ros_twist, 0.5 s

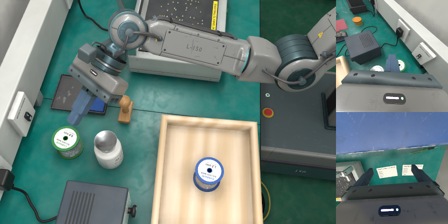R 724 -240 180, 0 0 -100, 0 -100 0, 110. L 765 523 172, 44 66 -60, 83 -55 0, 0. Camera 550 843 808, 4 -49 -87, -99 -13 3

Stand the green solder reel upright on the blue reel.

right_twist: {linear: {x: -0.001, y: 0.000, z: 0.001}, angular: {x: 0.00, y: 0.00, z: 0.00}}
right_gripper: {position: 0.110}
left_twist: {linear: {x: 0.037, y: -0.016, z: -0.063}, angular: {x: 0.00, y: 0.00, z: 0.05}}
left_gripper: {position: 0.040}
